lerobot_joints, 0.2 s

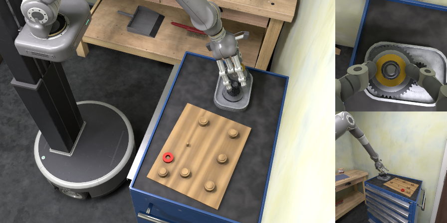R joints -13 41 -7 96 7 12 83, 782 91 118, 54 4 -84, 7 -100 0, 42, tips 0 -34 175, 30 103 173, 0 31 178, -30 100 174. Torso joints 924. Base. Camera 739 -867 1210, -13 52 -84, 97 25 0
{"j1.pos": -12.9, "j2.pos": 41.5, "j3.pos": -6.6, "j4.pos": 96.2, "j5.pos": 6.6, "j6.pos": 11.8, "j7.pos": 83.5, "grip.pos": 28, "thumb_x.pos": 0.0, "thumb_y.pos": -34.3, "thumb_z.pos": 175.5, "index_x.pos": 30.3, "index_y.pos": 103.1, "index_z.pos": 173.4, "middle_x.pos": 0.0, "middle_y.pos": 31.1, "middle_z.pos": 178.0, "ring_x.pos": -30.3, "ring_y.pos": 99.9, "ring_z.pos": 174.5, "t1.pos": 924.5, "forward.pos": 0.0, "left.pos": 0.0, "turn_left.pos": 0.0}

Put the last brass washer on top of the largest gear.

{"j1.pos": -12.2, "j2.pos": 42.3, "j3.pos": -5.9, "j4.pos": 96.6, "j5.pos": 7.3, "j6.pos": 9.8, "j7.pos": 83.6, "grip.pos": 18, "thumb_x.pos": 0.0, "thumb_y.pos": -26.8, "thumb_z.pos": 174.4, "index_x.pos": 30.3, "index_y.pos": 108.6, "index_z.pos": 169.4, "middle_x.pos": 0.0, "middle_y.pos": 19.0, "middle_z.pos": 174.9, "ring_x.pos": -30.3, "ring_y.pos": 99.6, "ring_z.pos": 174.7, "t1.pos": 924.5, "forward.pos": -0.1, "left.pos": 0.0, "turn_left.pos": 0.0}
